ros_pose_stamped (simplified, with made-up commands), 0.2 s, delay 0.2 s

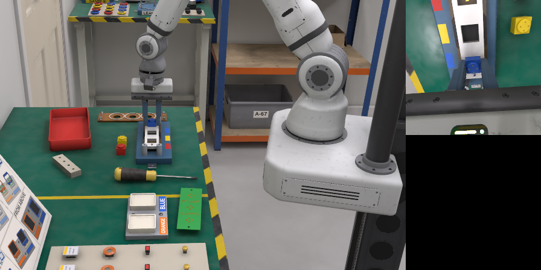R 505 -62 51, 1 0 -100, 96 27 1, 23. Base. Camera 135 1241 691, 15 -88 -45, -98 -19 4
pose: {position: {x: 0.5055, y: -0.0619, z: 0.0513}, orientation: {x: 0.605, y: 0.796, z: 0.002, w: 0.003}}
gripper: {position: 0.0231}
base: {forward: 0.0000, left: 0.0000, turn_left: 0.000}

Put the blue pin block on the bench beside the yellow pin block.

pose: {position: {x: 0.5305, y: -0.0542, z: 0.0936}, orientation: {x: 0.606, y: 0.796, z: 0.002, w: 0.003}}
gripper: {position: 0.0178}
